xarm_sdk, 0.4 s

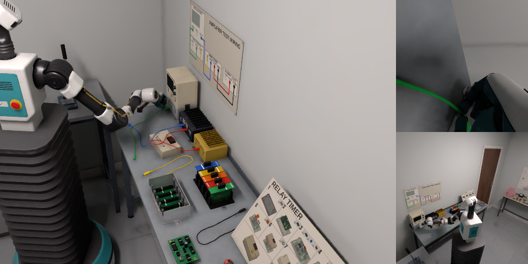R 508 -561 28, 22 -63 -75, 90 42 -8, 0, tips 17 36 107, 19 55 108, 7 43 74, -10 40 66, -21 39 60. Base. Camera -1359 -787 1207, 81 2 -58, 4 -100 3
arm.set_servo_cartesian([507.9, -561.0, 28.2, -173.7, 41.4, 118.9])
arm.set_gripper_position(0)
arm.move_thumb(17.5, 36.4, 106.6)
arm.move_index(18.9, 55.4, 108.1)
arm.move_middle(6.6, 43.3, 73.7)
arm.move_ring(-9.9, 40.5, 66.2)
arm.move_little(-21.4, 38.7, 59.8)
base.move(0.0, 0.0, 0.0)

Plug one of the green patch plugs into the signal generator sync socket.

arm.set_servo_cartesian([509.6, -563.6, 28.6, -173.7, 41.4, 119.0])
arm.move_thumb(19.2, 49.5, 98.8)
arm.move_index(21.9, 40.6, 99.4)
arm.move_middle(6.6, 43.4, 71.7)
arm.move_ring(-9.9, 40.4, 63.7)
arm.move_little(-20.9, 39.2, 57.8)
base.move(0.0, 0.1, 0.0)
